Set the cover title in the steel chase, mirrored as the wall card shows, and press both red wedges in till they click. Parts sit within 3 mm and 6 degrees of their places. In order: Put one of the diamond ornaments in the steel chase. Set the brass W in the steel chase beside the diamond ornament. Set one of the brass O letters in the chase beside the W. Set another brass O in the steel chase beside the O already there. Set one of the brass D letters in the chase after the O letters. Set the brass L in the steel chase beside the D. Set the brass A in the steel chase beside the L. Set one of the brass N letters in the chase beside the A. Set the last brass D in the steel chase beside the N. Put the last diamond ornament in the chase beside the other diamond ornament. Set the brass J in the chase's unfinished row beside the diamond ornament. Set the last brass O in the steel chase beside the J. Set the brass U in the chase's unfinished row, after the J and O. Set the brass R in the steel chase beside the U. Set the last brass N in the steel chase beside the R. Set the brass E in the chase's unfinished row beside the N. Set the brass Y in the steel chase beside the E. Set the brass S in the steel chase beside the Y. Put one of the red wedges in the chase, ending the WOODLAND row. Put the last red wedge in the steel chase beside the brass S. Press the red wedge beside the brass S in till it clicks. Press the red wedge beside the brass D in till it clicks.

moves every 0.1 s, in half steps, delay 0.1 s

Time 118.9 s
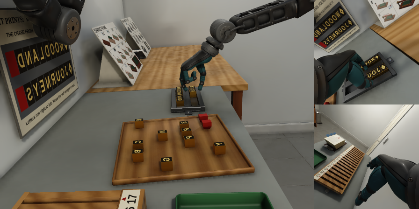C521 R436496345500600500495500400096t515488623i521606624m504606625r487607622e434504439 L529568481500600500600500497023t515480624i515427625m506456570r490458561e639493481

L484490416500498500500m500500503r500501504
L479500393500496500500r500501503
L478500388m500500502
L480500389500496500500
L480500389500496500500
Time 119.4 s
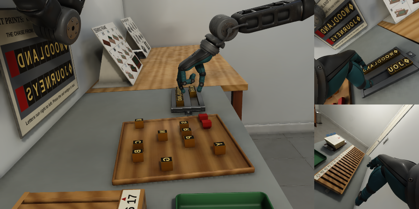C521 R436496345500600500495500400096t515488623i521606624m504606625r487607622e434504439 L525565459500600500600500499023t515480624i515427625m506457574r490460566e635499468

L480500391500496500500
L480500389500496500500
L480500389500496500500
L480502389500496500500
L480502391500496500500
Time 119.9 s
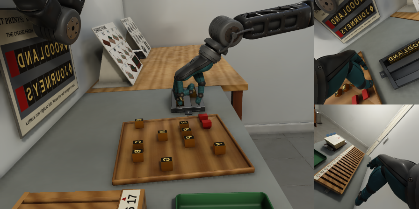C521 R436496345500600500495500400096t515488623i521606624m504606625r487607622e434504439 L520565432500600500600500502023t515480624i515427625m506457574r490460566e628503452

L479502393500496500500
L481504401500496500500
L485508414
L490508442
L494506464
